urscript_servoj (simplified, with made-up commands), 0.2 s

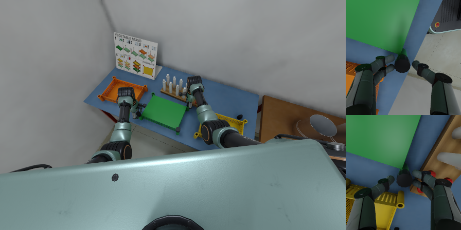R joints 28 -7 59 -6 -88 11, 562 -177 91, 0 0 -100, 99 -13 0, 38, tips 0 -28 145, 12 27 146, -12 27 147. L joints 19 -5 73 -5 -93 -11, 522 199 92, -1 0 -100, -98 22 1, 37, tips 0 28 145, 12 -27 146, -12 -27 146. Torso joints 826. Base. Camera 117 -7 827, 45 -5 -89, -11 -99 0
right: servoj([0.4912, -0.1211, 1.0378, -0.1082, -1.5326, 0.1885])
right: rq_move(179)
right: set_thumb([0.000, -0.028, 0.145])
right: set_index([0.012, 0.027, 0.146])
right: set_middle([-0.012, 0.027, 0.147])
left: servoj([0.3388, -0.0877, 1.2715, -0.0807, -1.6170, -0.1912])
left: rq_move(180)
left: set_thumb([0.000, 0.028, 0.145])
left: set_index([0.012, -0.027, 0.146])
left: set_middle([-0.012, -0.027, 0.146])
set_torso([0.826])
set_base([0.000, 0.000, 0.0000])

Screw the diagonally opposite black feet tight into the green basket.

right: servoj([0.4912, -0.1187, 1.0366, -0.1075, -1.5316, -0.2958])
right: rq_move(178)
left: servoj([0.3381, -0.0876, 1.2716, -0.0768, -1.6156, 0.2980])
set_base([0.000, 0.000, 0.0005])
